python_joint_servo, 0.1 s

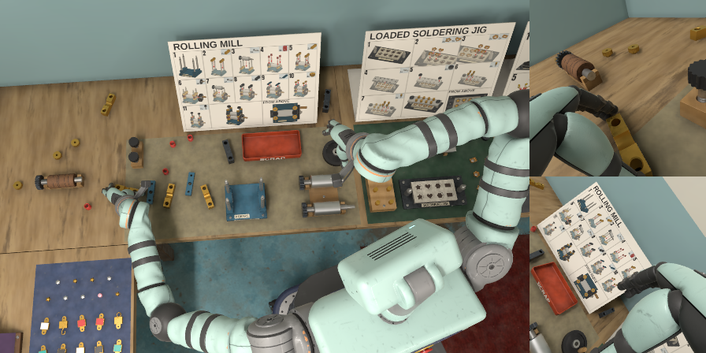R joints 137 58 -83 121 -116 101 -118, 404 -34 381, 0 0 -100, 100 0 0, 81, tips 13 -10 103, 18 89 104, 3 90 105. L joints 33 51 -13 73 45 -62 93, 633 488 17, 39 -27 -88, -57 -82 0, 81, tips 13 10 103, 18 -89 104, 3 -90 105. Torso joints 227. Base. Camera 97 266 1364, 30 -12 -95, -37 -93 1
right.servo_j([2.389, 1.012, -1.442, 2.114, -2.025, 1.771, -2.063])
right.gripper.move(0.081)
right.move_thumb(0.013, -0.010, 0.103)
right.move_index(0.018, 0.089, 0.104)
right.move_middle(0.003, 0.090, 0.105)
left.servo_j([0.574, 0.893, -0.227, 1.274, 0.792, -1.074, 1.627])
left.gripper.move(0.081)
left.move_thumb(0.013, 0.010, 0.103)
left.move_index(0.018, -0.089, 0.104)
left.move_middle(0.003, -0.090, 0.105)
torso.move(0.227)
base.move(0.000, 0.000, 0.000)

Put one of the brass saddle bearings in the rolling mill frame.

left.servo_j([0.574, 0.892, -0.228, 1.272, 0.791, -1.073, 1.627])
left.move_thumb(0.013, 0.008, 0.104)
left.move_index(0.018, -0.087, 0.105)
left.move_middle(0.003, -0.087, 0.105)
